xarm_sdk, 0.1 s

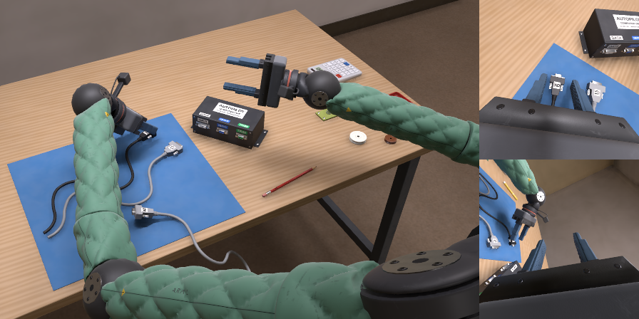R 869 169 244, 52 85 7, 10 -14 98, 54. L 1000 355 43, 33 -60 -73, -88 -48 0, 46. Camera -109 539 948, 68 -28 -68, -36 -93 2
right.set_servo_cartesian([869.4, 168.8, 244.0, 86.1, -9.3, 149.2])
right.set_gripper_position(419)
left.set_servo_cartesian([1000.1, 354.6, 42.7, 179.9, -43.1, -61.0])
left.set_gripper_position(359)

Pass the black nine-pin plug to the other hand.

right.set_servo_cartesian([869.3, 168.9, 244.2, 86.1, -9.2, 149.2])
left.set_servo_cartesian([1004.6, 348.1, 27.3, 180.1, -43.0, -61.1])
